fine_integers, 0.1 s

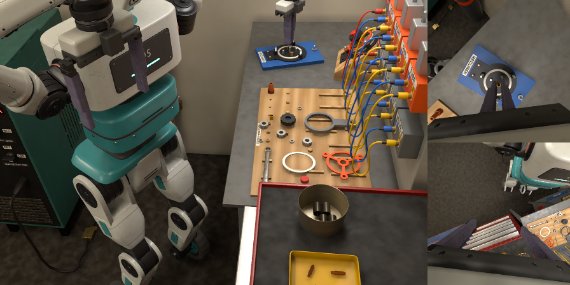R 330 -230 450, 0 0 -100, 0 100 0, 128. L 125 736 75, 1 0 -100, 4 100 0, 12. Base. Camera 944 -629 954, -51 55 -66, 77 63 -7
32956,-23006,45022,6,-31411,-4,12800,12531,73624,7517,642,31342,-74,1167,0,0,0

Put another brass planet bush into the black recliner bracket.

32990,-23012,45008,5,-31411,8,12800,11650,74824,6117,641,31386,49,0,3,1,0
